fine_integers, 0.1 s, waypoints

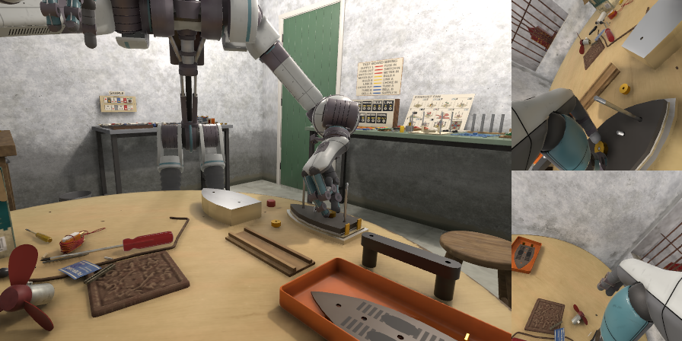R 612 -212 423, 0 0 -100, 100 0 0, 119, tips 21 -14 152, 30 130 154, 6 130 155. L 619 292 54, 31 18 -94, -47 88 1, 6, tips 21 -39 153, 24 -76 154, 9 -54 81. Base. Camera 1236 -54 291, -95 25 -21, 25 97 0
61204,-21164,42262,22192,22219,-35,11900,2128,-1357,15191,2995,12960,15360,574,13028,15451,61927,29179,5428,-6751,27088,1404,621,2114,-3854,15277,2374,-7607,15382,890,-5423,8149,0,0,0

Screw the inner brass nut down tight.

61236,-21159,42313,22212,22217,-4,11900,2125,-1353,15192,2996,12954,15362,572,13023,15453,61978,29373,5228,2840,27852,-499,0,2185,-4753,15061,2459,-6925,15192,890,-5523,7849,21,4,2
